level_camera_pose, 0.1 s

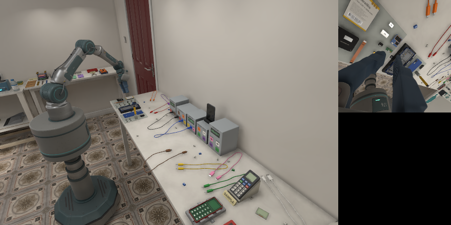R -425 655 1683, 24 92 -31, 73 -39 -56, 24. Base. Camera 776, -2 47 88, 100 5 0
R394664671524592469573461444024 B500500500

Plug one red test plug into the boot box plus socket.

R394664671524592469573461443024 B507481500
